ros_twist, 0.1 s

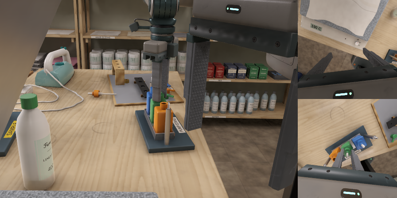R 502 90 978, 0 0 -100, -49 -87 0, 28. L 443 599 1110, 0 0 -100, 50 -86 0, 128. Base. Camera 545 895 1278, -1 -93 -36, -100 0 3

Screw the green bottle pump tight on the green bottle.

right_twist: {linear: {x: 0.000, y: 0.000, z: 0.005}, angular: {x: 0.00, y: 0.02, z: 0.03}}
right_gripper: {position: 0.019}
left_twist: {linear: {x: 0.000, y: 0.000, z: 0.000}, angular: {x: 0.00, y: 0.00, z: 0.00}}
left_gripper: {position: 0.128}
cmd_vel: {linear: {x: 0.000, y: 0.000}, angular: {z: 0.00}}
